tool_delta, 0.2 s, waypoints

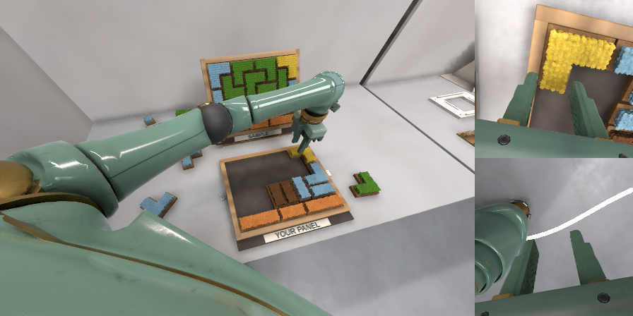R 489 343 -128, 0 100 0, 89 0 -45, 36. L 215 428 364, 0 100 0, 22 0 -98, 36. Base. Head 26 54. Camera 485, 0 81 58, 100 0 0

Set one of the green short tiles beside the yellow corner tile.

R499500500500500499500 L471493500500500516500 B500500499
